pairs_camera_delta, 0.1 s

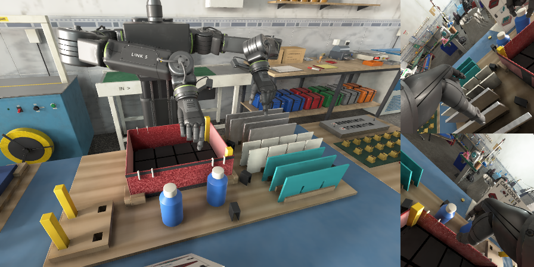R -9 22 533, 1 87 49, 28 46 -84, 20, tips 13 17 104, 12 63 105, 5 37 62, -8 34 56, -18 32 50. L 200 -91 675, -2 85 53, -28 -51 81, 61, tips 13 11 103, 13 -89 104, 5 -37 62, -8 -34 56, -18 -33 50. Base. Camera 482, 1 -85 -52

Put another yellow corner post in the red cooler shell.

R: position x=-68 y=+13 z=-21 rotation rx=+1.0 ry=-0.2 rz=+0.4 grip=+1 thumb thumb_x=+0 thumb_y=+0 thumb_z=+0 index index_x=+0 index_y=+0 index_z=+0 middle middle_x=+0 middle_y=+0 middle_z=+0 ring ring_x=+0 ring_y=+0 ring_z=+0 little little_x=-1 little_y=+0 little_z=-1 | L: position x=+0 y=+0 z=+0 rotation rx=-0.1 ry=+0.0 rz=-0.1 grip=-1 thumb thumb_x=+0 thumb_y=+0 thumb_z=+0 index index_x=+0 index_y=+0 index_z=+0 middle middle_x=+0 middle_y=+0 middle_z=+1 ring ring_x=+0 ring_y=+0 ring_z=+0 little little_x=+0 little_y=+0 little_z=+0 | base forward=+0 left=+0 turn_left=+0.0
